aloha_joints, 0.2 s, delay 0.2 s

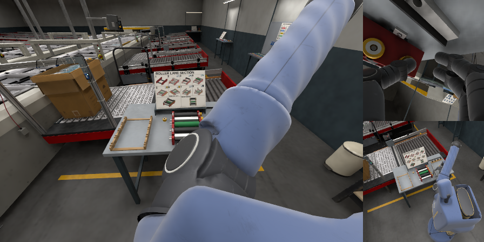R joints 42 133 -127 109 29 54 -59, 52 -747 50, 66 45 -60, -71 64 -31, 31, tips 0 -24 174, 15 29 178, -15 29 178. Torso joints 673. Base. Head -74 37. Camera 70 -95 653, 23 -77 -60, -96 -28 0
[0.729, 2.320, -2.222, 1.899, 0.512, 0.946, -1.034, 0.20, 0.000, -0.024, 0.174, 0.015, 0.029, 0.178, -0.015, 0.029, 0.178, 0.673, 0.000, 0.000, 0.000, -1.288, 0.640]

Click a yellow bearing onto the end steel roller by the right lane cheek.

[0.734, 2.319, -2.241, 1.874, 0.514, 0.983, -1.029, 0.34, 0.000, -0.043, 0.179, 0.015, 0.032, 0.178, -0.015, 0.032, 0.178, 0.673, 0.000, 0.000, 0.002, -1.287, 0.640]
